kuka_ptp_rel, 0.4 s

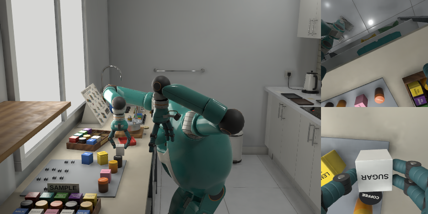R joints 103 67 -69 136 -80 88 106, 328 -138 102, 0 0 -100, -97 23 0, 40, tips 0 -29 145, 12 29 147, -12 29 147. L joints 127 117 -71 129 -53 110 88, 267 359 272, -1 0 -100, 76 65 0, 126, tips 0 75 145, 12 -74 147, -12 -74 147. Torso joints 441. Base. Camera 697 1594 722, -32 -92 -23, -95 33 0

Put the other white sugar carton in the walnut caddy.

R: PTP_REL {A1 -1.96, A2 15.64, A3 0.19, A4 -1.09, A5 3.01, A6 -0.84, A7 3.64}
R: GRIP(25.1)
L: PTP_REL {A1 -0.06, A2 0.05, A3 -0.07, A4 0.01, A5 -0.06, A6 -0.06, A7 -0.08}
